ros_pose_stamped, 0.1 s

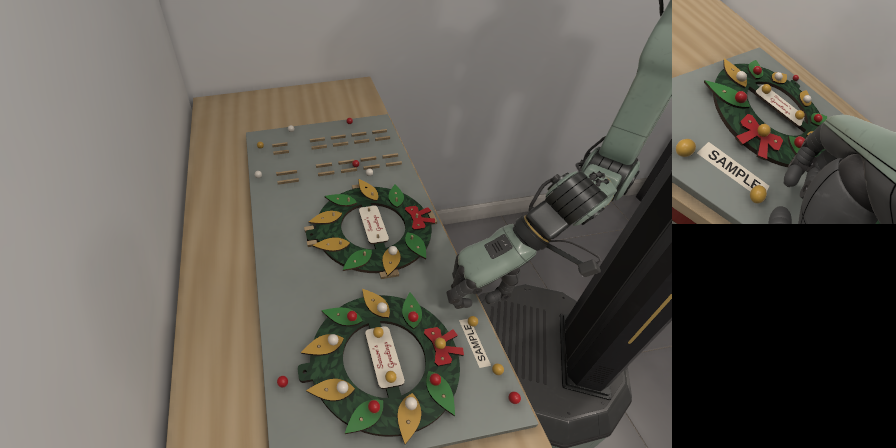R 317 373 913, 2 1 -100, 88 47 2, 14, tips 23 33 128, 23 79 130, 8 53 90, -14 48 79. Base. Camera 410 901 1636, 23 -65 -72, -95 -30 -3
pose: {position: {x: 0.3171, y: 0.3726, z: 0.9134}, orientation: {x: 0.513, y: 0.858, z: 0.009, w: 0.005}}
gripper: {position: 0.0135}
thumb: {thumb_x: 0.0227, thumb_y: 0.0333, thumb_z: 0.1284}
index: {index_x: 0.0235, index_y: 0.0793, index_z: 0.1304}
middle: {middle_x: 0.0080, middle_y: 0.0526, middle_z: 0.0895}
ring: {ring_x: -0.0136, ring_y: 0.0483, ring_z: 0.0795}
base: {forward: 0.0000, left: 0.0000, turn_left: 0.000}

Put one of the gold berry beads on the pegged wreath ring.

pose: {position: {x: 0.3176, y: 0.3761, z: 0.9103}, orientation: {x: 0.513, y: 0.858, z: 0.009, w: 0.005}}
gripper: {position: 0.0137}
thumb: {thumb_x: 0.0226, thumb_y: 0.0327, thumb_z: 0.1288}
middle: {middle_x: 0.0080, middle_y: 0.0526, middle_z: 0.0891}
ring: {ring_x: -0.0136, ring_y: 0.0484, ring_z: 0.0791}
